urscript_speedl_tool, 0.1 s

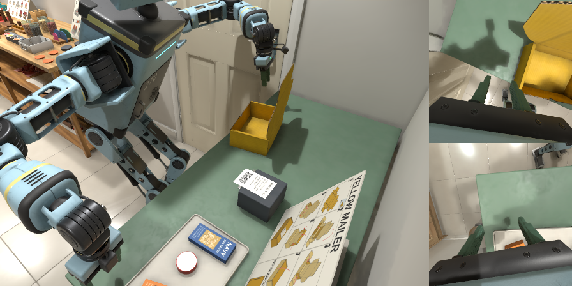R -266 646 303, -10 99 4, 47 1 88, 74. L 229 560 1118, 15 99 -7, -41 0 -91, 42. Base. Camera 715, 0 64 77, 100 0 0

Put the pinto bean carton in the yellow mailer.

speedl(in_tool([0.000, 0.000, 0.000, 0.00, 0.00, 0.00]), a=5) # right
rq_move(84) # right
speedl(in_tool([0.000, 0.000, 0.000, 0.00, 0.00, 0.00]), a=5) # left
rq_move(158) # left
set_base([0.027, -0.098, 0.31])
